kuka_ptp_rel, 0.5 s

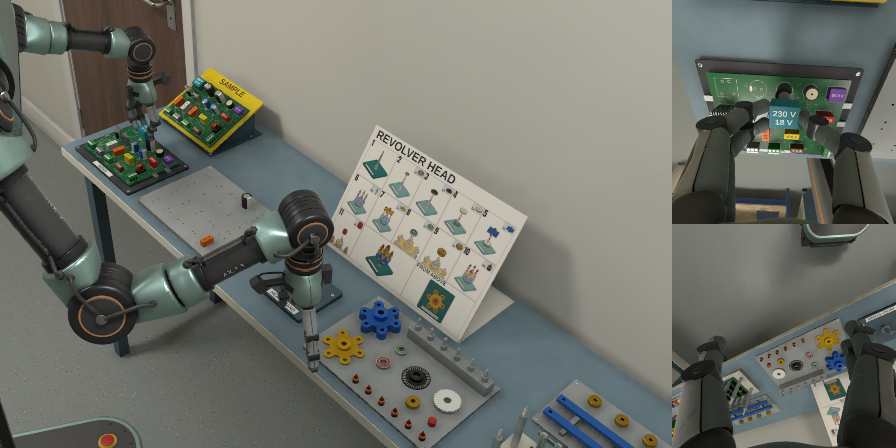R joints 21 21 93 22 -114 -89, 509 -357 244, 0 0 -100, 0 100 0, 126, tips 0 -75 146, 12 74 147, -12 74 147. L joints -6 46 73 48 -73 103, 361 563 74, -1 2 -100, 43 -90 -2, 29, tips 0 23 145, 12 -22 146, -12 -23 146. Torso joints 926. Base. Camera 229 -1244 1245, 27 72 -64, 95 -30 6

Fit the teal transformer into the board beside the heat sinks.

R: PTP_REL {A1 0.03, A2 0.01, A3 -0.09, A4 0.01, A5 0.04, A6 -0.03}
L: PTP_REL {A1 8.50, A2 0.12, A3 -23.75, A4 4.00, A5 7.06, A6 -18.74}
L: GRIP(13.7)
